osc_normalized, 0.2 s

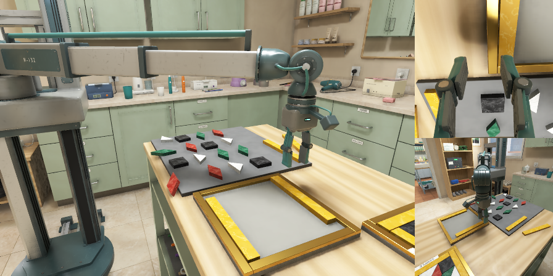R 642 729 82, 0 0 -100, 0 -100 0, 39. Base. Camera 1094 316 346, -88 34 -33, 37 93 -3

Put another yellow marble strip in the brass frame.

[-0.248, 0.143, 0.003, 0.000, 0.000, 0.000, 0.19, 0.000, 0.000, 0.000]
